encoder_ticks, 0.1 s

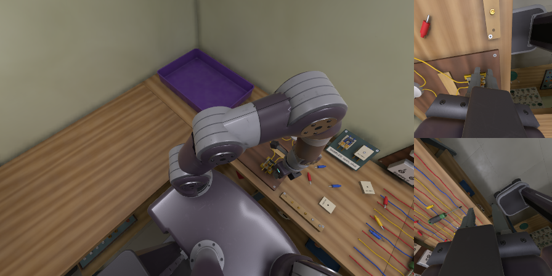R joints 70 20 8 111 0 40 46, 186 -530 172, 0 0 -100, -90 43 0, 40. L joints -36 26 28 105 -1 21 -74, 344 -15 52, 0 0 -100, -94 35 0, 15. Torso joints 699. Base. Camera -13 44 742, 34 34 -88, 71 -70 0
2839,2276,2144,3314,2042,2504,2577,40,1641,2342,2370,3239,2038,2287,1206,15,699,0,0,2048

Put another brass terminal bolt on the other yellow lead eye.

2839,2275,2144,3315,2043,2504,2576,40,1599,2354,2364,3218,2037,2299,1460,15,699,0,0,2048
